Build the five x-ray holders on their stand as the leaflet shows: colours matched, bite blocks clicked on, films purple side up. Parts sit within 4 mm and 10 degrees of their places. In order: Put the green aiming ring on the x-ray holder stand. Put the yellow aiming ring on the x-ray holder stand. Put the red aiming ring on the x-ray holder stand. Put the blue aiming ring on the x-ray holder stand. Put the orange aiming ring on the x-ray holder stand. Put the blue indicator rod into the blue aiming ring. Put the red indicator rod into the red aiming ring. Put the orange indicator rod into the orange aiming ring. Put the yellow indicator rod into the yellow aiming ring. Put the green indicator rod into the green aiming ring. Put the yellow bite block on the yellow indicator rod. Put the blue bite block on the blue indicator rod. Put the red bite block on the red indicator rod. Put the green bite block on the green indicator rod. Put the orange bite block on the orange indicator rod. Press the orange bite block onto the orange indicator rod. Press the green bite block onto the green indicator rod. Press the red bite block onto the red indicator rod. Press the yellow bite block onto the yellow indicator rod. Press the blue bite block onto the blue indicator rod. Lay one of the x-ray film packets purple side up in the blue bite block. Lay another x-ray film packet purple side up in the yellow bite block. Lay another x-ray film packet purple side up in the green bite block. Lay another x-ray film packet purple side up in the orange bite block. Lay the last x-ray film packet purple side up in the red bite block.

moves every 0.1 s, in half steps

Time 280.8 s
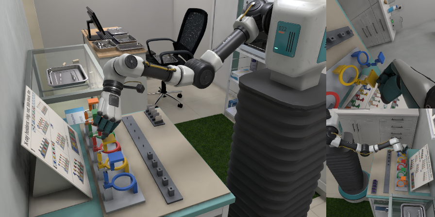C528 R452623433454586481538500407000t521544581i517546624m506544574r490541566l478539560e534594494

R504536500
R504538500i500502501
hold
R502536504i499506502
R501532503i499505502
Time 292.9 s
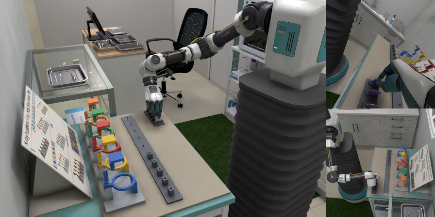C528 R494656524504599488526487404000t515542625i516554626m506544572r490540563l479539558e554595584

R501482498t501512495i502487495m500500497r500500497l501501497
R501474498m500500497
R501472498t502512496m500500497r500500497l500500498
R501472498m500500497r500501497l500500498
R501474498
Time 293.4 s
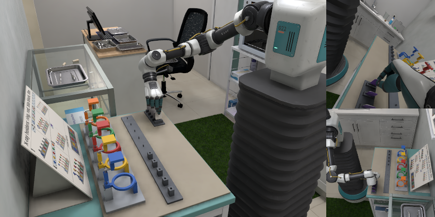C528 R494651524504599488525487404000t515542624i516554625m506544567r490541559l479540553e553591587

R501480498m500500497r500501498l500501498
hold
hold
Rm500501498r500501499l500501499
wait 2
R499496494502498504500r499501499
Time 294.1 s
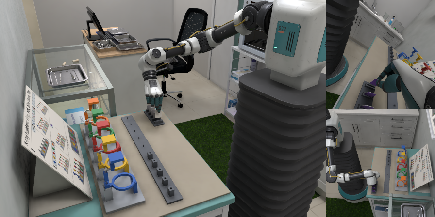C528 R494649524504599488526487404000t515542624i516554625m507545563r490542557l478542551e552589588

R494494491506494509500
R488494485511488516500
R483492482516484524500
R480492480518482528500
R478490479520480529500
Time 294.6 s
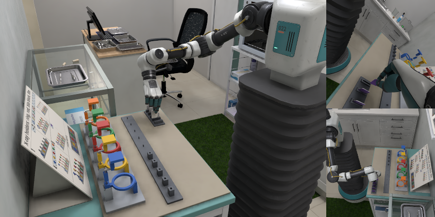C528 R491648522493600496534498406000t515542624i516554625m507545563r489543556l478542551e552594584

R480492480520480529500
R478492479521480530500
R478490479521480530500
R478490479521480530500
R480492480521480530500
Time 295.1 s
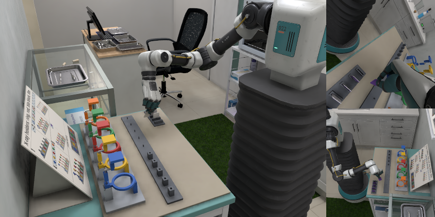C528 R484646518466593510548526416000t515542624i516554625m507545563r489543556l478542551e552606572

R480494480521480530500
R480494480520480529500
R478492482520480529500
R478494482521480530500
R478494482520480532500
